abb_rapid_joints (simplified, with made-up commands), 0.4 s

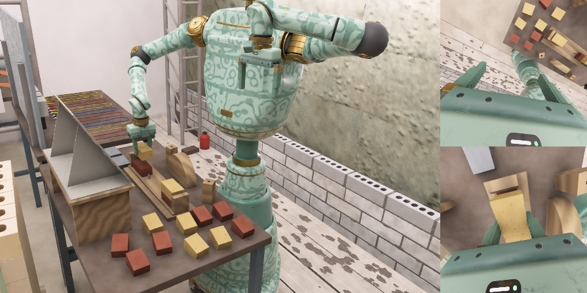R joints 47 61 -87 109 76 -75 1, 322 -311 120, 0 0 -100, -97 26 0, 50. L joints 117 65 -92 130 153 -122 108, 317 264 504, 0 0 -100, 0 -100 0, 110. Torso joints 473. Base. Camera 1200 895 800, -69 -60 -41, -67 75 2
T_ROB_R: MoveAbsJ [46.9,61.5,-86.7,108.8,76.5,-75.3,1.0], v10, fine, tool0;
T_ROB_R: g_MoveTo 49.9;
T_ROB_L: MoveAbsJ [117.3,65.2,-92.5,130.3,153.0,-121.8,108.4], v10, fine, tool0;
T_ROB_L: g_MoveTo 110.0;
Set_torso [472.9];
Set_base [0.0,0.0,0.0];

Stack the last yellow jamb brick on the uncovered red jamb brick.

T_ROB_R: MoveAbsJ [45.7,58.1,-86.8,104.6,74.9,-73.7,0.3], v60, fine, tool0;
T_ROB_R: g_MoveTo 41.8;
T_ROB_L: MoveAbsJ [117.3,65.3,-92.4,130.4,153.0,-121.8,108.3], v10, fine, tool0;
Set_base [0.1,0.0,0.0];
